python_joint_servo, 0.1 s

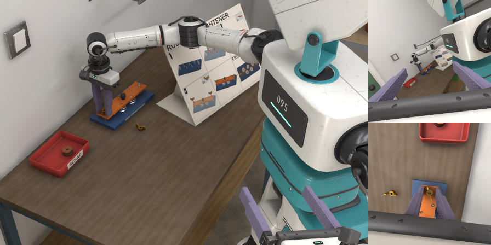R joints 58 66 -57 60 -103 86 -45, 471 -582 60, 0 0 -100, 59 -80 0, 32. L joints -1 57 32 114 -28 91 -65, 288 242 405, -8 -99 -7, -97 9 -23, 128. Torso joints 382. Base. Camera 701 837 1157, -27 -73 -63, -94 34 0
right.servo_j([1.013, 1.147, -0.994, 1.053, -1.793, 1.510, -0.788])
right.gripper.move(0.032)
left.servo_j([-0.009, 0.990, 0.551, 1.995, -0.495, 1.591, -1.135])
left.gripper.move(0.128)
torso.move(0.382)
base.move(0.000, 0.000, 0.000)

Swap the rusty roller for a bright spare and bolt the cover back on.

right.servo_j([1.008, 1.158, -0.992, 1.074, -1.793, 1.502, -0.774])
right.gripper.move(0.036)
